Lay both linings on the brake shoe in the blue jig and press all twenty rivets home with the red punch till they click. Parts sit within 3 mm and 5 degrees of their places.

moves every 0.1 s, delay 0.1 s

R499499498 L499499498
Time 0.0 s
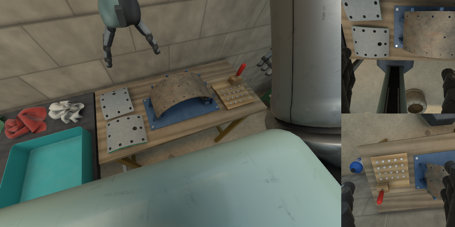C561 R595573339500600499403500474126t500425645i523574647m500574647r477574647e526490311 L469563338501600500596499527126t500576645i523426647m500426647r477426647e423483276 E484561

R499497498 L499498498
R499493499e500495501 L499494499e501495501
R500488499e500489501 L499488499e501489502
R500483498e500484501 L499483498e500484502
R499478498e500481500 L500479498e501481501
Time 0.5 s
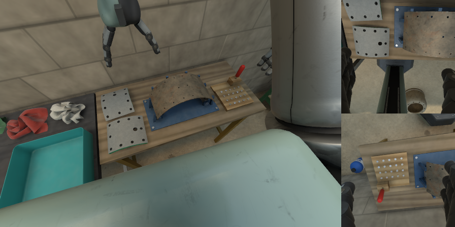C561 R595573339500600499403500474126t500425645i523574647m500574647r477574647e527490311 L469562338501600500596500527126t500576645i523426647m500426647r477426647e423483275 E484561

R499474498e500478499 L500474498e503479500
R499475498e500478499 L499475498e503479500
R499476498e500479500 L499476498e502479500
R499477499e500479500 L499478498e501480501
R499479499e500481501 L499480499e500481502
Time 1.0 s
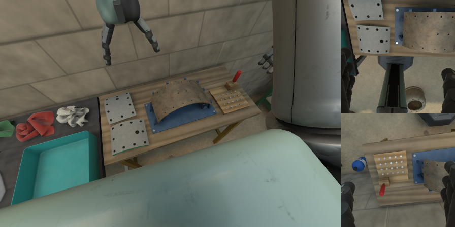C561 R595571339500600499403500474126t500425645i523574647m500574647r477574647e527489310 L469561338501600500596500527126t500576645i523426647m500426647r477426647e424482275 E484561

R499479499e500481501 L499480499e500481502
R500479498e500480501 L499479498e501480501
R500479498e500480501 L499480498e501480502
R499479498e500480501 L499479498e501480502
R499479498e500480501 L499479498e501481502
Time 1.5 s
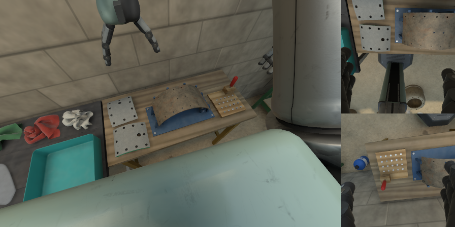C561 R595572339500600499403500474126t500425645i523574647m500574647r477574647e527489310 L469561338500600500596500527126t500576645i523426647m500426647r477426647e424482275 E484561

R499478499e500480501 L499479498e501480501
R499479499e500480501 L499480498e501481502
R499478498e500480501 L499478498e501480502
R499478498e500480501 L500478498e501480502
R499478498e500479501 L500478498e501480501
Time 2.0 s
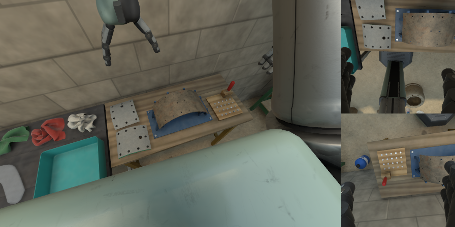C561 R595572339500600499403500474126t500425645i523574647m500574647r477574647e527489310 L469561338501600500596500527126t500576645i523426647m500426647r477426647e424482275 E484561

R499479498e500480501 L499479498e501480502
R499480498e500481501 L499480499e501481502
R499483498e500482503 L499484499e499483503
R499488499e500487503 L499489498e499487503
Re500494502 L499495498e500494502
